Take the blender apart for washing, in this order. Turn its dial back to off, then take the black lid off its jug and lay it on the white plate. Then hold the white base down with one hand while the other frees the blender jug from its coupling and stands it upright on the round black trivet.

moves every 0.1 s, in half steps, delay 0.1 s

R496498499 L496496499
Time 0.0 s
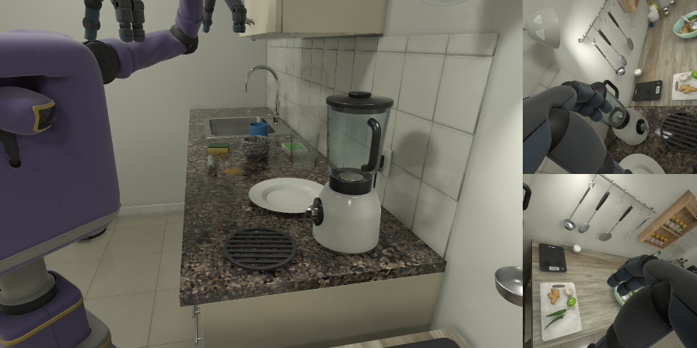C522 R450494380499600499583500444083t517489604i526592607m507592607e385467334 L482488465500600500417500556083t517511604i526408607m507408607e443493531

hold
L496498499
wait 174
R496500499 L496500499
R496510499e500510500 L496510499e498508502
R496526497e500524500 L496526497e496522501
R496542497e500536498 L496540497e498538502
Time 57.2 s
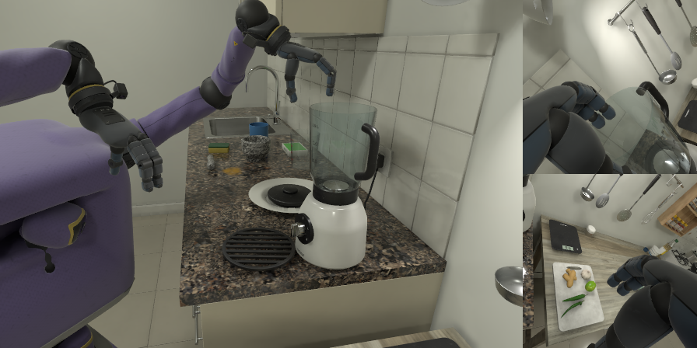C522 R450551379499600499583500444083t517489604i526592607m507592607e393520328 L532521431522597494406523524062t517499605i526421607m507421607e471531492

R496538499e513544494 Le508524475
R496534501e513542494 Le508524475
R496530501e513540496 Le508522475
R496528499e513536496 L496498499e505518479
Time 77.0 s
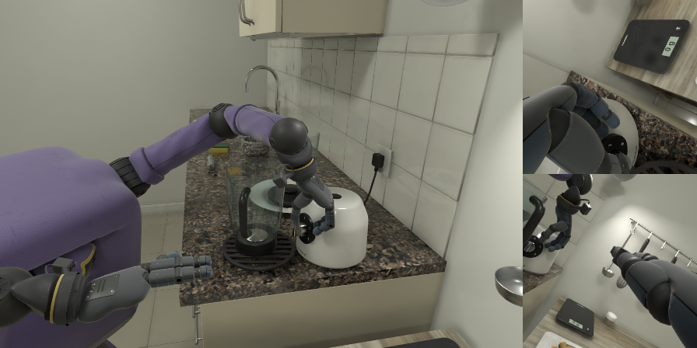C522 R470588347558577526579439505026t552588563i526630585m507630585e374585282 L531587408476594522404473511031t517484605i526438607m507438607e481544468

L519498533
L521500535
L523502538m500495501
L524504542m500493501
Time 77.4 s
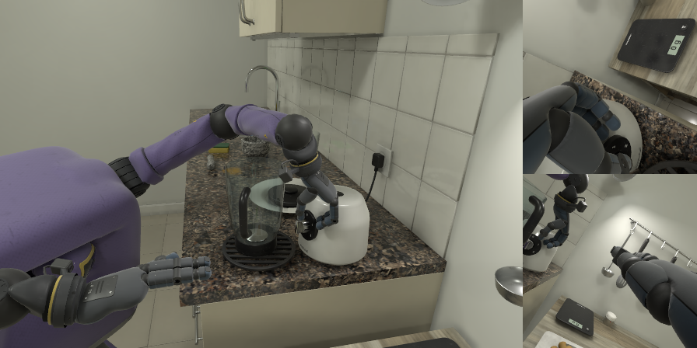C522 R470588347558577526579439505026t552588563i526630585m507630585e374585282 L534586412476595522404473512026t517483605i526442605m507442605e481545470

L524506542m500491502
R501498504 L519508533m500489502
L513510524i500493502m500487503
Lm500485503
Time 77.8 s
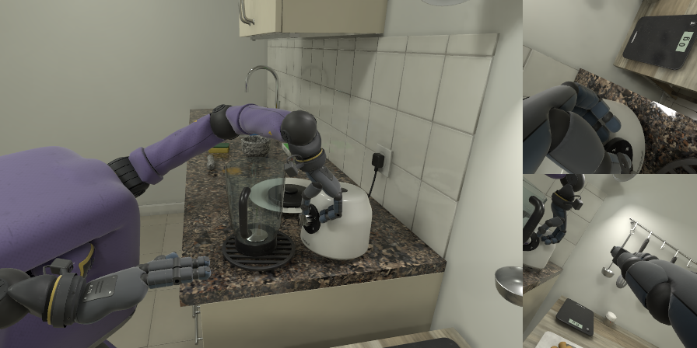C522 R470588347558577526579439505026t552588563i526630585m507630585e375585282 L536585416476595522404473512024t517483605i526444604m507444604e481546472

Lm500484503
Lm500484503
Lm500483503
L506504513
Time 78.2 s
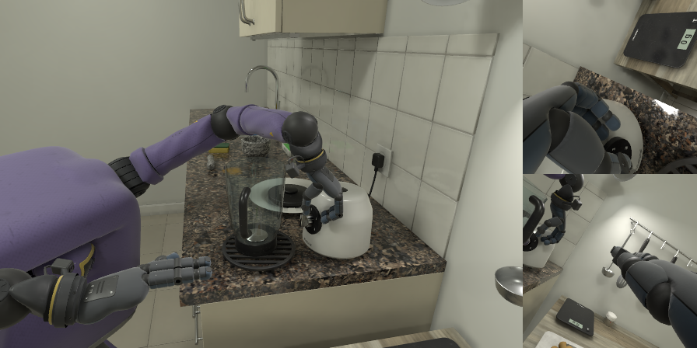C522 R470588347558577526579439505026t552588563i526630585m507630585e374585282 L537586417476594523404473511027t517483605i526440606m507440606e481546472

Lm500484502
Lm500485502
hold
L506504515
L511504520m500485501
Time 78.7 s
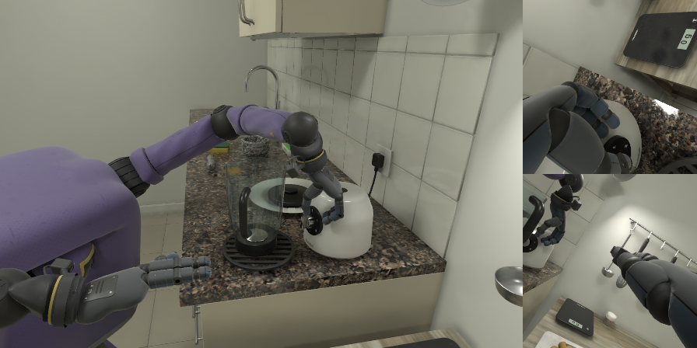C522 R470588346558577526579439505026t552588563i526630585m507630585e374585282 L537586417476594523404473511030t517483605i526437606m507437606e481546472

L515506524
L516506527
L516508529m500485502
L516508529
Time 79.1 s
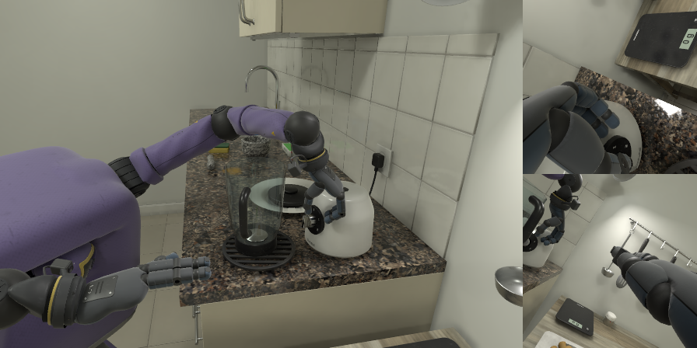C522 R470588346558577526579439505026t552588563i526630585m507630585e374585282 L538586418476595522404473512031t517483605i526437606m507437606e481547473

L516510527
hold
hold
L506508517m500485502
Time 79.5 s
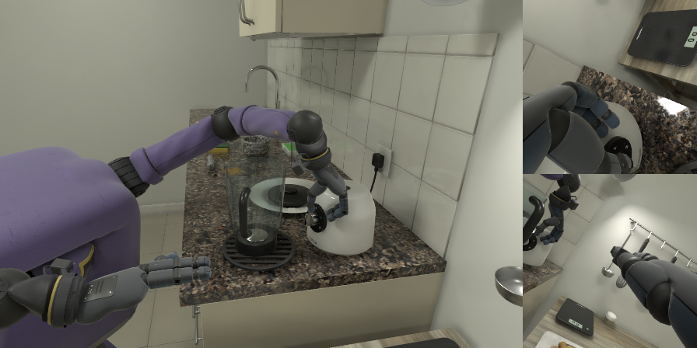C522 R470588346558577526579439505026t552588563i526630585m507630585e374585282 L540586420477595522404474512031t517483605i526437606m507437606e481547473

hold
L502502512t500510500i500490500m500474499
L496484499t500522500i500478500m500460495
L492460489500498498500t501525499i500473500m500451490
L486432484495502491500t500519499m500456488
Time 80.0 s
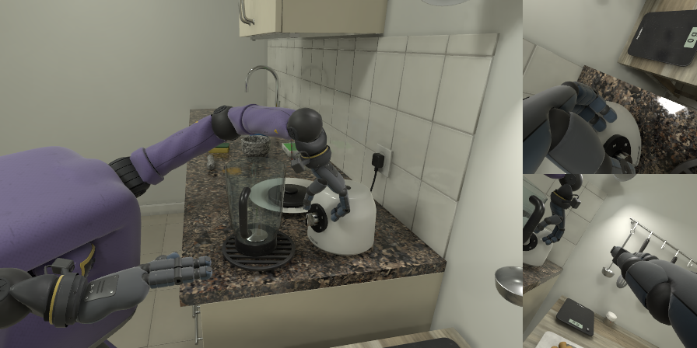C522 R470588347558577526579439505026t552588563i526630585m507630585e374585282 L539583419476594523404473511060t517496606i526420607m507420607e481547473

L480412487490508484500t500511498
R496496501 L475400492487512478500m500499500e475466517
L476398498483514475500m500508503
L475398504484514473500m500510503e483486530
